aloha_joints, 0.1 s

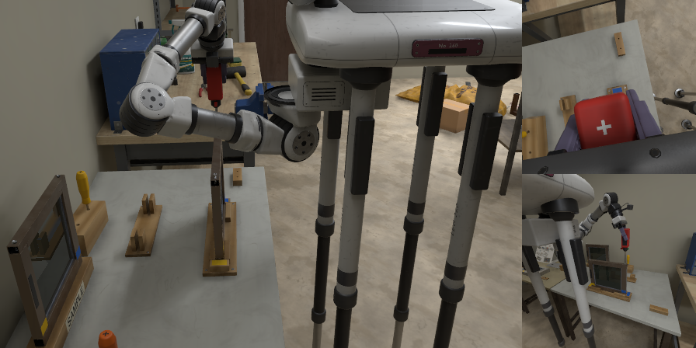R joints -26 106 46 129 59 88 -26, 430 -274 437, 0 -43 -90, -100 -1 0, 42. Torso joints 670. Base. Camera 364 1150 852, -4 -89 -45, -100 5 -1
[-0.451, 1.842, 0.808, 2.249, 1.035, 1.532, -0.454, 0.38, 0.670, 0.000, 0.000, 0.000]

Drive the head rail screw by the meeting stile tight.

[-0.454, 1.852, 0.815, 2.253, 1.039, 1.530, -0.470, 0.29, 0.670, 0.000, 0.000, 0.000]
